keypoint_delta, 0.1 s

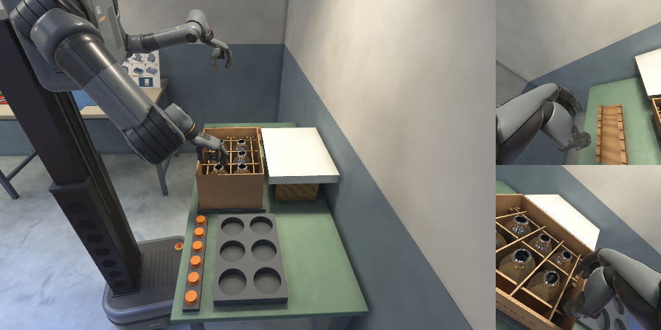R -129 588 789, 0 100 1, 100 0 5, 57, tips 17 10 124, 27 83 125, 6 83 124, -13 41 67. L -117 380 1255, 0 100 0, -79 0 -61, 44, tips 17 -16 124, 26 -77 124, 6 -77 125, -13 -40 66. Base. Camera 832, 1 61 79, 100 -1 0

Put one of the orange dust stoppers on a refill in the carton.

R478503438504500500495500499t500500500i500500500m500500500r500500499 L499499498497500498505499504t500500500i500500500m500499500r500500500 B500500500
